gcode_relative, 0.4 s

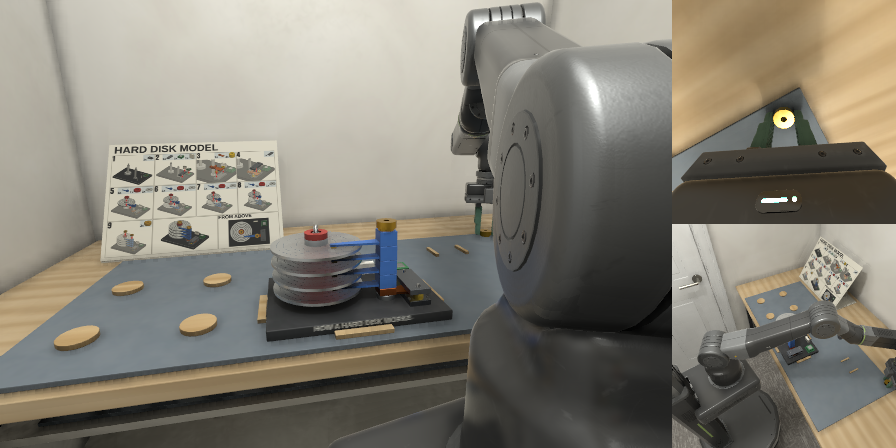R 641 -468 25, 0 1 -100, -57 -82 -1, 28. Base. Camera -23 175 261, 92 -32 -24, -34 -94 -3

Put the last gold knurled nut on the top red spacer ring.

G91 G1 X-5.9 Y18.3 Z16.9 A0.0 B-0.1 C1.0 S18.6
